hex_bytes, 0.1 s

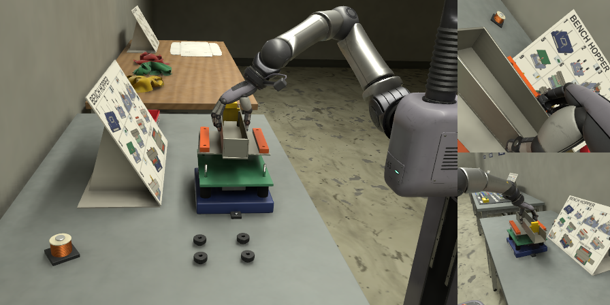R 23 354 1029, 0 100 0, -99 0 -10, 49, tips 15 9 105, 16 71 105, 3 70 106, -11 70 102. Base. Camera 522, 1 38 92, 100 -4 0

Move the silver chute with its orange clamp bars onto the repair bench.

7247E57FC800800800933800800800800800800800800800800800800800800800
